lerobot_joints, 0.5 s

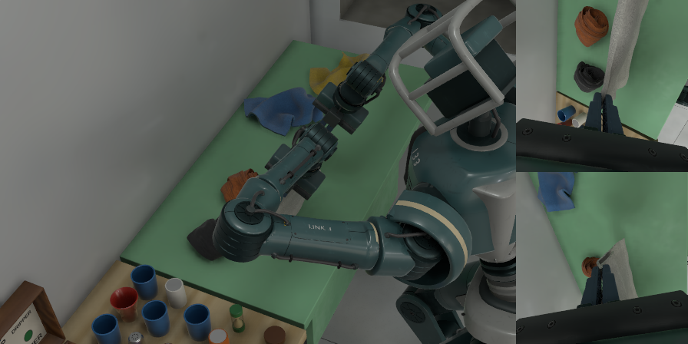R joints 91 36 -79 130 -112 99 -2, 414 -98 972, 50 1 -87, -87 -2 -50, 4. L joints 117 40 -104 133 78 -81 6, 402 121 969, 49 2 -87, -87 -3 -49, 4. Torso joints 319. Base. Camera -289 1115 2174, 43 -59 -68, -84 -53 -8
{"right_j1.pos": 91.5, "right_j2.pos": 36.5, "right_j3.pos": -78.7, "right_j4.pos": 129.6, "right_j5.pos": -111.5, "right_j6.pos": 98.7, "right_j7.pos": -2.1, "right_grip.pos": 4, "left_j1.pos": 116.6, "left_j2.pos": 39.6, "left_j3.pos": -104.0, "left_j4.pos": 133.1, "left_j5.pos": 77.7, "left_j6.pos": -81.3, "left_j7.pos": 6.3, "left_grip.pos": 4, "t1.pos": 318.7, "forward.pos": 0.0, "left.pos": 0.0, "turn_left.pos": 0.0}

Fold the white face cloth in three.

{"right_j1.pos": 91.4, "right_j2.pos": 36.7, "right_j3.pos": -78.7, "right_j4.pos": 129.7, "right_j5.pos": -111.6, "right_j6.pos": 98.5, "right_j7.pos": -2.3, "right_grip.pos": 0, "left_j1.pos": 116.6, "left_j2.pos": 39.4, "left_j3.pos": -104.1, "left_j4.pos": 132.9, "left_j5.pos": 77.6, "left_j6.pos": -81.4, "left_j7.pos": 6.4, "left_grip.pos": 0, "t1.pos": 318.7, "forward.pos": -22.7, "left.pos": 58.0, "turn_left.pos": 3.7}
